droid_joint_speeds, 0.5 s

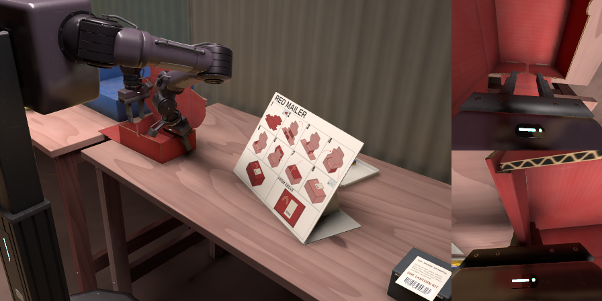R joints 74 26 -109 97 -56 -41 159, 476 -73 30, 42 -2 -91, 6 100 1, 14. L joints 91 37 -116 100 -64 -4 58, 452 169 84, 1 -1 -100, -100 6 -1, 42. Torso joints 854. Base. Camera -518 -1087 724, 69 57 -45, 64 -77 1

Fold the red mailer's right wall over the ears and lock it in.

[-0.08, 0.04, 0.13, 0.01, -0.07, -0.06, -0.05, 0.88, 0.00, -0.01, 0.00, 0.00, 0.00, 0.00, 0.00, 0.60, 0.000, 0.000, 0.000, 0.000]
